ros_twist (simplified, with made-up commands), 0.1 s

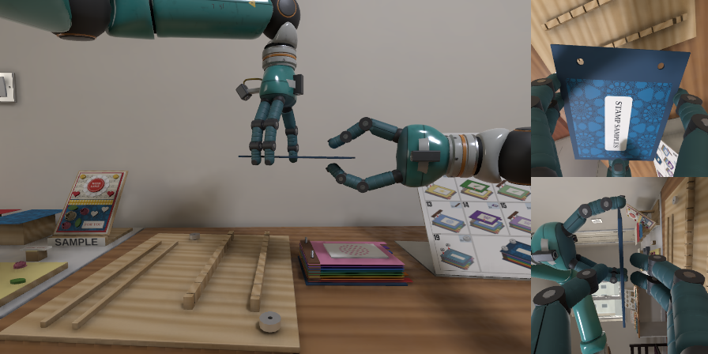R 586 204 214, -21 98 0, 0 0 -100, 23, tips 0 -21 145, 12 19 147, -12 20 146. L 567 303 216, 1 -1 -100, 99 16 1, 118, tips 0 67 147, 12 -67 148, -12 -68 148. Base. Head 36 4. Camera 172 53 212, 81 58 -8, 58 -81 0

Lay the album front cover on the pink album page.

right_twist: {linear: {x: 0.005, y: -0.023, z: -0.001}, angular: {x: 0.00, y: 0.00, z: 0.00}}
right_gripper: {position: 0.026}
right_thumb: {thumb_x: 0.000, thumb_y: 0.000, thumb_z: 0.000}
right_index: {index_x: 0.000, index_y: 0.000, index_z: 0.000}
right_middle: {middle_x: 0.000, middle_y: 0.000, middle_z: 0.000}
left_twist: {linear: {x: 0.001, y: 0.007, z: -0.001}, angular: {x: 0.00, y: 0.00, z: 0.00}}
left_gripper: {position: 0.103}
left_thumb: {thumb_x: 0.000, thumb_y: 0.000, thumb_z: 0.000}
left_index: {index_x: 0.000, index_y: 0.000, index_z: 0.000}
left_middle: {middle_x: 0.000, middle_y: 0.000, middle_z: 0.000}
cmd_vel: {linear: {x: 0.000, y: 0.000}, angular: {z: 0.00}}
head: {pan: 0.00, tilt: 0.00}
